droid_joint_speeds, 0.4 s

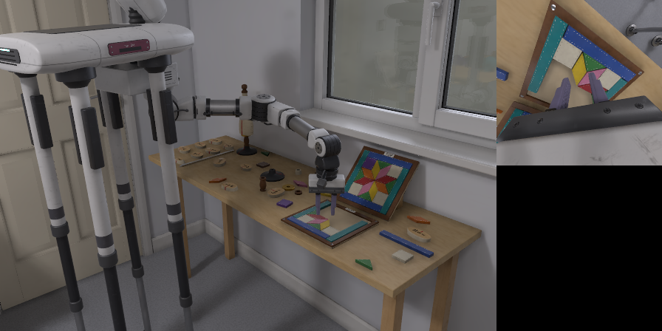R joints 39 88 98 74 90 82 32, 389 -595 67, 0 1 -100, -57 82 1, 35. Torso joints 616. Base. Camera -738 -1277 741, 69 62 -36, 66 -75 -4

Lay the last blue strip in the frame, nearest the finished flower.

[0.00, 0.00, 0.00, 0.00, 0.00, 0.00, 0.00, 0.68, 0.000, -0.010, -0.033, 0.000]
